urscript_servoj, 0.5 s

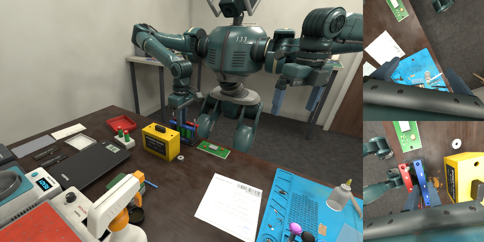R joints 102 18 -111 97 -80 72 -14, 436 -35 90, -1 0 -100, 100 -1 0, 22. L joints 127 67 -115 111 -74 94 -89, 401 323 231, 0 -1 -100, -76 65 -1, 110. Torso joints 309. Base. Camera 950 316 436, -72 -49 -48, -57 82 0
servoj([1.7838, 0.3079, -1.9439, 1.6899, -1.3920, 1.2517, -0.2513]) # right
rq_move(205) # right
servoj([2.2185, 1.1728, -2.0010, 1.9390, -1.2838, 1.6427, -1.5584]) # left
rq_move(0) # left
set_torso([0.309])
set_base([0.000, 0.000, 0.0000])

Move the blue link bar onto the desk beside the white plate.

servoj([1.7809, 0.2998, -1.9680, 1.6882, -1.3965, 1.2252, -0.2485]) # right
